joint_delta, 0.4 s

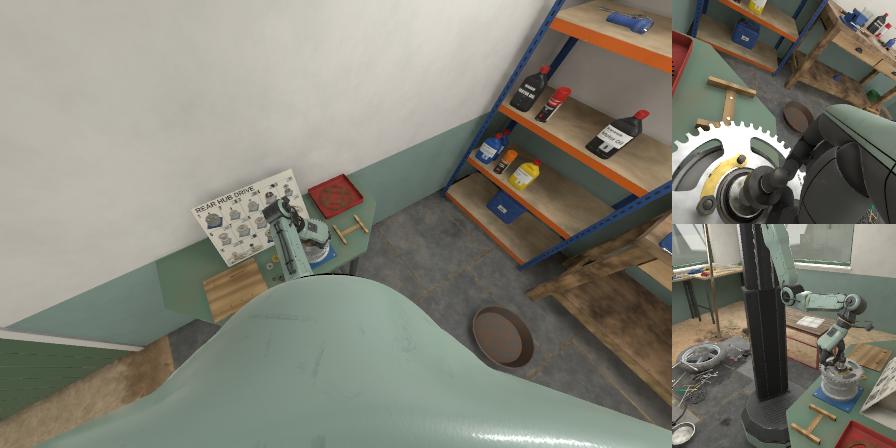R joints -19 14 87 -32 -110 102, 546 52 143, 0 8 -100, -2 -100 -8, 1, tips 21 41 129, 24 68 131, 8 53 76, -13 51 68. Torso joints 827. Base. Head -3 58. Camera 99 -4 992, 53 -3 -85, -5 -100 0

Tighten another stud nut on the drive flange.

R505448579495590307502t500498500i500501500m500499500r500499501 B500500500
